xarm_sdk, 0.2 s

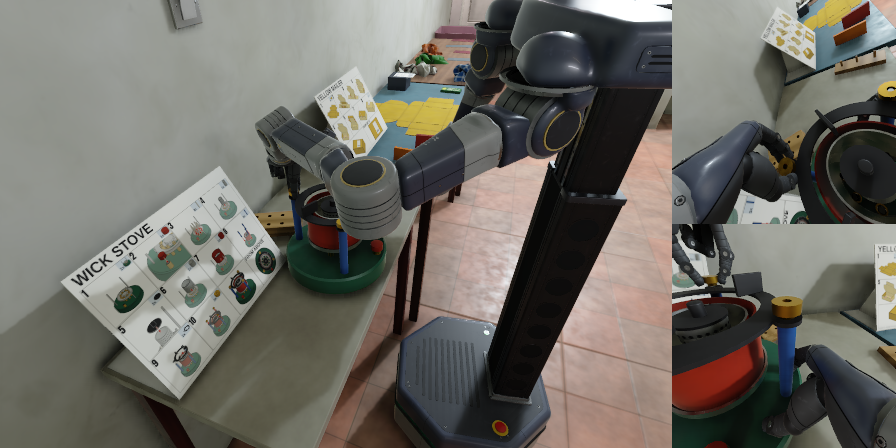R 378 -10 71, 44 42 -80, 74 -66 6, 76, tips 16 1 125, 23 92 126, 6 92 125, -10 41 66, -21 39 59. L 548 51 211, 0 0 -100, -33 94 0, 19, tips 16 -27 124, 24 -60 126, 6 -63 125, -10 -43 57, -21 -41 52. Base. Camera 264 828 700, 18 -78 -59, -98 -20 -4
right.set_servo_cartesian([377.7, -10.5, 70.9, 175.5, -36.9, 51.0])
right.set_gripper_position(673)
right.move_thumb(16.2, 1.2, 124.5)
right.move_index(23.4, 92.1, 125.6)
right.move_middle(6.4, 92.3, 125.2)
right.move_ring(-9.8, 40.5, 65.8)
right.move_little(-20.9, 38.8, 59.3)
left.set_servo_cartesian([548.2, 51.5, 211.0, 179.9, -0.1, -160.7])
left.set_gripper_position(172)
left.move_thumb(15.7, -27.4, 124.4)
left.move_index(24.1, -60.3, 126.0)
left.move_middle(6.0, -63.3, 125.0)
left.move_ring(-9.8, -43.0, 56.8)
left.move_little(-21.4, -41.3, 51.5)
base.move(0.0, 0.0, 0.0)

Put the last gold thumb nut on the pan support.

right.set_servo_cartesian([377.6, -10.6, 62.3, 174.4, -35.9, 51.7])
right.set_gripper_position(681)
right.move_thumb(5.2, 0.4, 123.5)
right.move_index(23.4, 92.2, 125.6)
right.move_middle(5.0, 92.4, 126.0)
right.move_ring(-9.9, 40.6, 65.1)
right.move_little(-21.0, 38.8, 58.9)
left.set_servo_cartesian([547.9, 52.2, 210.4, 179.9, -0.2, -183.2])
left.set_gripper_position(38)
left.move_thumb(16.3, -35.8, 122.4)
left.move_index(23.2, -55.3, 124.6)
left.move_middle(6.0, -60.0, 123.8)
left.move_ring(-9.9, -43.2, 56.9)
left.move_little(-21.0, -41.2, 51.7)
base.move(0.0, 0.1, 0.0)
